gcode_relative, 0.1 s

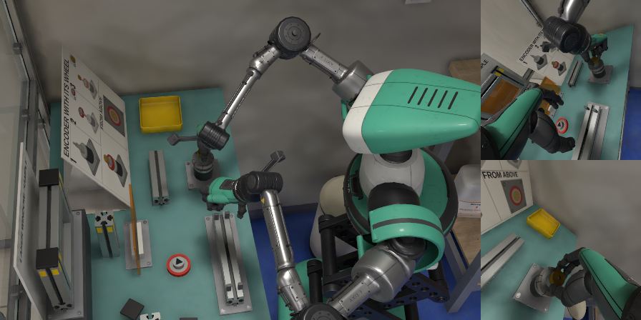R 505 -182 110, 0 -1 -100, 14 -99 1, 21, tips 21 27 124, 25 67 126, 4 60 124, -10 40 58, -21 39 53. L 439 65 204, 0 0 -100, -87 50 0, 68, tips 15 -5 124, 24 -88 126, 6 -89 126, -10 -40 66, -22 -39 60. Base. Camera 437 942 1502, -2 -62 -78, -100 -2 4

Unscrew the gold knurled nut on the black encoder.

T1 G91 G1 X0.0 Y0.0 Z0.0 A0.2 B-0.3 C4.0 S8.2
T1 M100 (thumb) -1.7 -9.1 3.0
T1 M100 (index) 0.5 4.5 2.1
T1 M100 (middle) -0.1 3.6 1.3
T1 M100 (ring) 0.8 0.2 -1.5
T1 M100 (little) -0.2 0.3 -1.4
T2 G91 G1 X0.0 Y0.0 Z0.0 A0.0 B0.0 C0.0 S68.5
